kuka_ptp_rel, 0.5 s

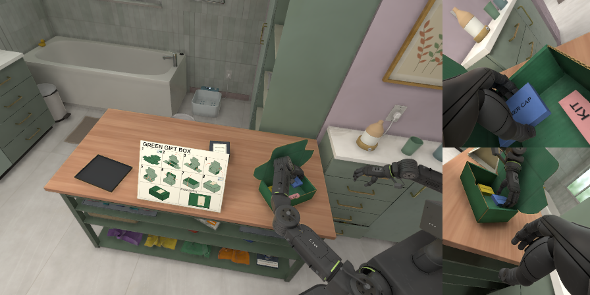R joints 98 84 -80 132 92 -59 16, 428 -236 173, 11 8 -99, 80 58 14, 40, tips 13 13 104, 18 66 106, 3 66 105, -10 66 102, -23 68 92. L joints 87 17 -86 55 123 -65 -60, 608 -8 73, 0 -13 -99, 1 99 -13, 50, tips 13 -7 105, 18 -70 105, 3 -70 105, -10 -70 102, -23 -67 92. Torso joints 609. Base. Camera 71 751 1074, 63 -35 -70, -41 -91 8

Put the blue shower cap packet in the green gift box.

R: PTP_REL {A1 -0.11, A2 0.13, A3 -0.09, A4 0.08, A5 -0.09, A6 0.17, A7 -0.06}
R: GRIP(40.2)
L: PTP_REL {A1 -3.87, A2 -0.88, A3 -1.70, A4 -1.86, A5 0.08, A6 2.89, A7 -3.58}
L: GRIP(35.4)
L: SET_thumb({thumb_x 0.2, thumb_y 6.9, thumb_z 0.5})
L: SET_index({index_x 0.2, index_y -3.8, index_z -0.2})
L: SET_middle({middle_x -0.1, middle_y -2.1, middle_z 0.6})
SET_torso({t1 1.0})
